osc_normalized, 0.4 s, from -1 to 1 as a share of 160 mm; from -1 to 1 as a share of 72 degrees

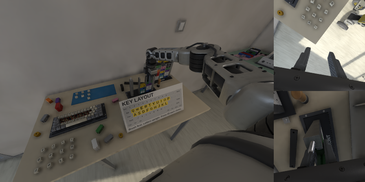R 575 -350 120, 0 0 -100, -100 5 0, 21. L 300 380 259, 0 0 -100, -94 -35 0, 44. Base. Head -25 45. Camera 114 -34 557, 64 -30 -71, -42 -91 0

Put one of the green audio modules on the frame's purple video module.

[0.001, -0.001, -0.003, 0.000, 0.000, 0.000, 0.09, 0.000, 0.000, 0.000, 0.000, 0.000, 0.000, 0.20, 0.000, 0.000, 0.000, 0.000, 0.000]
